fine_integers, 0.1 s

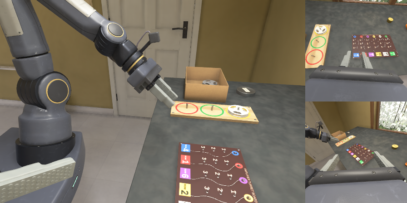R 365 -191 247, 57 76 -30, 77 -63 -12, 110. L 427 189 162, 73 -15 -67, -19 -98 1, 32. Camera 423 -282 407, -9 88 -47, 100 10 0
36531,-19137,24684,-19765,-8321,-13539,11000,42733,18914,16220,27806,-2623,12394,3220

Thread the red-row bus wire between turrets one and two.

36540,-19140,24680,-19753,-8330,-13539,11000,43829,16841,14416,28317,-2025,11783,3220
